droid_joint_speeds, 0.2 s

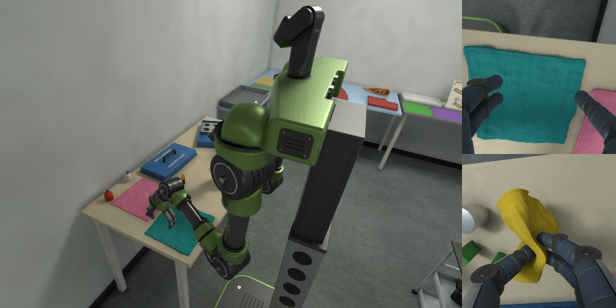R joints 15 -2 115 -39 -99 -116, 423 -384 141, 0 0 -100, 1 100 0, 0, tips 0 -8 146, 12 6 148, -12 6 147. L joints -21 -4 114 -14 -72 -159, 478 97 120, 0 0 -100, 100 0 0, 84, tips 0 51 146, 12 -50 147, -12 -50 147. Torso joints 699. Base. Camera -83 687 1014, 32 -76 -56, -90 -42 6

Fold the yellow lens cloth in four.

[-0.07, -0.05, -0.07, 0.00, 0.07, 0.11, 1.00, 0.000, 0.000, 0.000, 0.000, 0.000, 0.000, 0.000, 0.000, 0.000, 0.00, 0.00, 0.00, 0.00, 0.00, 0.00, 0.33, 0.000, 0.000, 0.000, 0.000, 0.000, 0.000, 0.000, 0.000, 0.000, 0.000, 0.000, 0.000, 0.00]
